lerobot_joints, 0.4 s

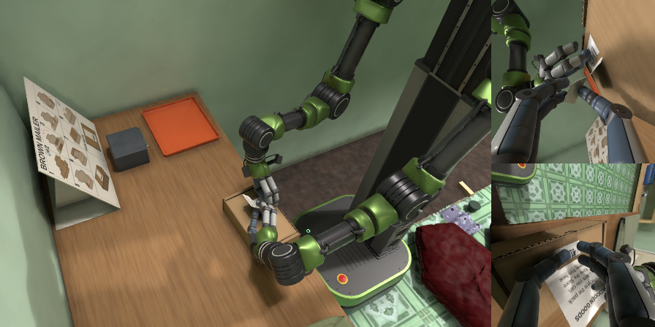R joints -15 12 95 2 -107 -78, 511 -9 84, -4 66 -75, -4 75 67, 10, tips 0 -13 145, 12 14 147, -12 14 147. L joints 1 25 61 49 -87 -134, 563 20 119, -39 -91 -14, 51 -9 -85, 12, tips 0 15 145, 12 -14 147, -12 -13 147. Torso joints 652. Base. Camera 915 513 1019, -34 -56 -76, -88 46 5
{"right_j1.pos": -14.9, "right_j2.pos": 11.7, "right_j3.pos": 95.4, "right_j4.pos": 1.8, "right_j5.pos": -106.8, "right_j6.pos": -78.2, "right_grip.pos": 8, "right_thumb_x.pos": 0.0, "right_thumb_y.pos": -12.7, "right_thumb_z.pos": 144.6, "right_index_x.pos": 11.5, "right_index_y.pos": 14.0, "right_index_z.pos": 146.7, "right_middle_x.pos": -11.5, "right_middle_y.pos": 14.1, "right_middle_z.pos": 146.9, "left_j1.pos": 0.9, "left_j2.pos": 25.1, "left_j3.pos": 61.3, "left_j4.pos": 49.3, "left_j5.pos": -86.6, "left_j6.pos": -133.6, "left_grip.pos": 9, "left_thumb_x.pos": 0.0, "left_thumb_y.pos": 15.2, "left_thumb_z.pos": 145.5, "left_index_x.pos": 11.5, "left_index_y.pos": -13.6, "left_index_z.pos": 146.6, "left_middle_x.pos": -11.5, "left_middle_y.pos": -13.4, "left_middle_z.pos": 146.7, "t1.pos": 651.7, "forward.pos": 0.0, "left.pos": 0.0, "turn_left.pos": 0.0}

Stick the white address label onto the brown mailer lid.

{"right_j1.pos": -14.8, "right_j2.pos": 11.7, "right_j3.pos": 94.5, "right_j4.pos": 1.8, "right_j5.pos": -106.0, "right_j6.pos": -78.2, "right_grip.pos": 15, "right_thumb_x.pos": 0.0, "right_thumb_y.pos": -22.7, "right_thumb_z.pos": 147.7, "right_index_x.pos": 11.5, "right_index_y.pos": 14.6, "right_index_z.pos": 146.9, "right_middle_x.pos": -11.5, "right_middle_y.pos": 14.2, "right_middle_z.pos": 146.8, "left_j1.pos": 0.9, "left_j2.pos": 26.1, "left_j3.pos": 59.5, "left_j4.pos": 49.3, "left_j5.pos": -86.1, "left_j6.pos": -134.3, "left_grip.pos": 9, "left_thumb_x.pos": 0.0, "left_thumb_y.pos": 14.7, "left_thumb_z.pos": 145.4, "left_index_x.pos": 11.5, "left_index_y.pos": -13.6, "left_index_z.pos": 146.5, "left_middle_x.pos": -11.5, "left_middle_y.pos": -12.9, "left_middle_z.pos": 146.4, "t1.pos": 651.4, "forward.pos": 0.1, "left.pos": -0.1, "turn_left.pos": 0.0}
